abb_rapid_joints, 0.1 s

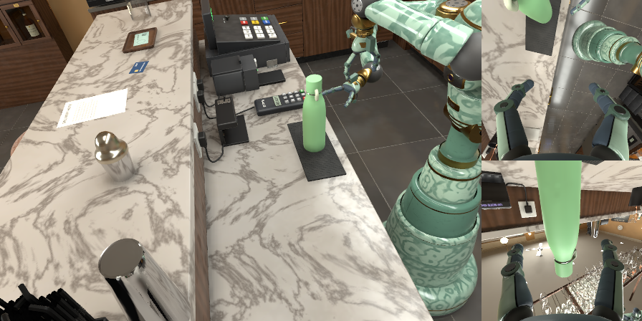R joints 92 60 -124 132 -38 -51 26, 412 -97 149, 87 47 -12, -48 88 -1, 83, tips 0 -50 97, 0 49 97. L joints 121 24 -91 84 -65 102 -107, 396 46 315, -1 0 -100, -99 -17 1, 62, tips 0 36 96, 0 -36 97. Torso joints 439. Camera 720 793 768, 2 -74 -67, -98 11 -15
T_ROB_R: MoveAbsJ [92.2,59.5,-124.5,132.0,-37.7,-50.9,26.3], vmax, fine, tool0;
T_ROB_R: g_MoveTo 83.2;
T_ROB_R: Set_thumb [0.0,-49.9,96.7];
T_ROB_R: Set_index [0.0,49.2,97.2];
T_ROB_L: MoveAbsJ [120.9,23.6,-91.4,84.2,-64.8,102.4,-107.1], vmax, fine, tool0;
T_ROB_L: g_MoveTo 61.6;
T_ROB_L: Set_thumb [0.0,36.3,96.5];
T_ROB_L: Set_index [0.0,-36.1,96.7];
Set_torso [438.8];

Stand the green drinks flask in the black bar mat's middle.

T_ROB_R: MoveAbsJ [90.1,62.0,-122.4,133.5,-38.1,-49.9,24.7], vmax, fine, tool0;
T_ROB_R: Set_thumb [0.0,-49.3,96.6];
T_ROB_R: Set_index [0.0,49.1,96.9];
T_ROB_L: MoveAbsJ [120.8,23.6,-91.4,84.2,-64.9,102.4,-107.2], vmax, fine, tool0;
T_ROB_L: Set_thumb [0.0,37.1,96.7];
T_ROB_L: Set_index [0.0,-35.9,96.7];
